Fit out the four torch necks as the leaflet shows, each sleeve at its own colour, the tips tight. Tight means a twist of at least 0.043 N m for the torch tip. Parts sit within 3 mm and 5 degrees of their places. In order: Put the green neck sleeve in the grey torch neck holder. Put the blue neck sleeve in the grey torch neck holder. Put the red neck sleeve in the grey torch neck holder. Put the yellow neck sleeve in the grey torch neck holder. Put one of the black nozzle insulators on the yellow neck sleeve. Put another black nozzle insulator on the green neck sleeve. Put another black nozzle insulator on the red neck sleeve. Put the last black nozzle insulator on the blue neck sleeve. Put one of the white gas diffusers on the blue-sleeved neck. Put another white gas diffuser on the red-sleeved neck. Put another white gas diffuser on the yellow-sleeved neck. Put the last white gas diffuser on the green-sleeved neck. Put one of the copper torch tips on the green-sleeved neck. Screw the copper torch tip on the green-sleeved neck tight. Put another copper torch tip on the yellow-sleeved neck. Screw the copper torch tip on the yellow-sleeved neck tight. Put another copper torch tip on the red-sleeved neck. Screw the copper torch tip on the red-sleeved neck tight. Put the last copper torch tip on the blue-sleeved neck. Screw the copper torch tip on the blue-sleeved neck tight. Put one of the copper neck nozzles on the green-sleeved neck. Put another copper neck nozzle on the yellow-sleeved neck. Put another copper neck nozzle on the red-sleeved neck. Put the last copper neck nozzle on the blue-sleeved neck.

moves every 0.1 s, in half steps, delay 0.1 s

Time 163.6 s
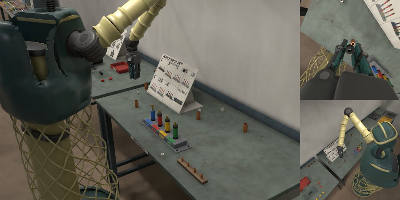C526 R465691741500600500585500447024e522542686

R479510495
R482508498
R485508499
R489506498
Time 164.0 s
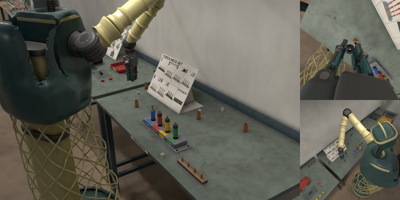C526 R461693740500600500586500449024e520543691

R491504499
R493504498
hold
R497500499500498500500
